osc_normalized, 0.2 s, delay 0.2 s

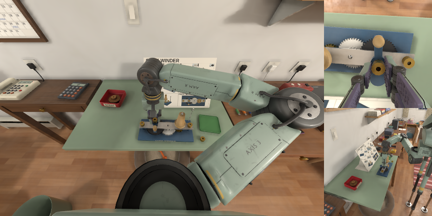R 539 40 114, 0 0 -100, -5 100 0, 22. Base. Head 1 49. Camera 234 1 542, 66 1 -75, 1 -100 0

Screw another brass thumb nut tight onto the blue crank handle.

[-0.002, -0.002, -0.009, -0.001, 0.002, -0.574, 0.74, 0.000, 0.000, 0.000, 0.000, 0.000]
